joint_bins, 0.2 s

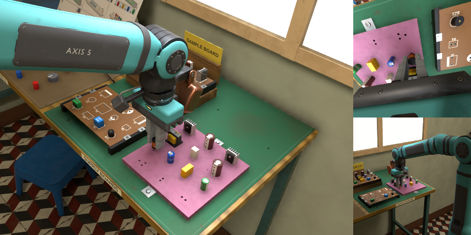R joints -1 -3 116 0 67 -1, 596 7 29, 0 0 -100, -3 100 0, 17. Camera 219 -410 561, 56 53 -63, 73 -68 7

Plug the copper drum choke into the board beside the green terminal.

128 126 123 128 134 128 0
